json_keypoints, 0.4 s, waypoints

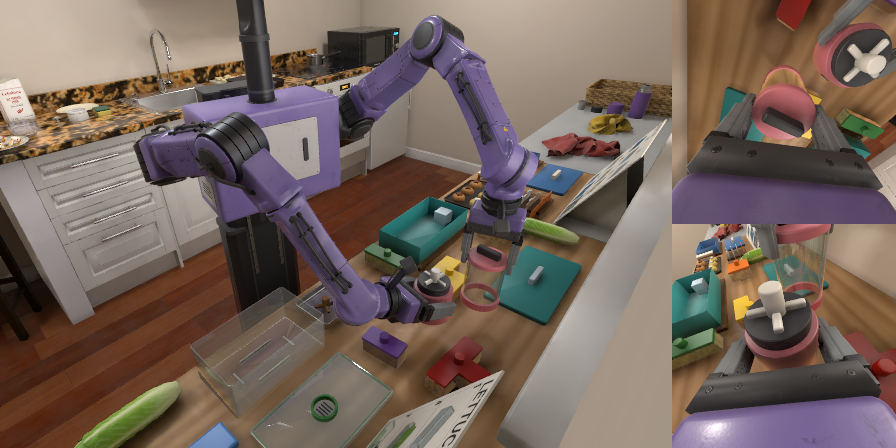R 512 130 94, 5 92 -38, 100 -5 0, 83. L 555 232 167, 0 -1 -100, -89 -45 1, 77. Base. Camera 919 -370 652, -72 47 -52, 56 83 -3
{"right": {"points": [506.3, 19.3, 139.3, 460.8, 133.0, 94.1, 563.3, 127.6, 94.0]}, "left": {"points": [555.9, 233.2, 287.0, 512.2, 210.5, 167.3, 598.7, 254.3, 166.7]}, "base": [0.0, 0.0, 0.000]}

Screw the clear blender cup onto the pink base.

{"right": {"points": [505.6, 18.9, 140.3, 469.7, 132.2, 95.1, 553.6, 127.7, 95.4]}, "left": {"points": [538.9, 192.4, 399.1, 500.8, 172.6, 279.4, 575.5, 210.8, 278.8]}}
